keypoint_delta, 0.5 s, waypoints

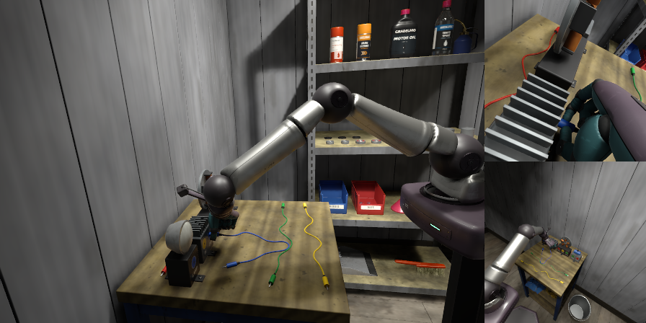R -112 457 769, -24 97 5, 21 0 98, 0, tips 15 35 106, 19 55 109, 6 45 63, -10 43 56, -22 42 51. Base. Camera 498, -2 29 96, 100 7 0

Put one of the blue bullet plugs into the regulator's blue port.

R503500499501500499501500499t504514491i504483488m500500500r500500500l500500500 B500500500
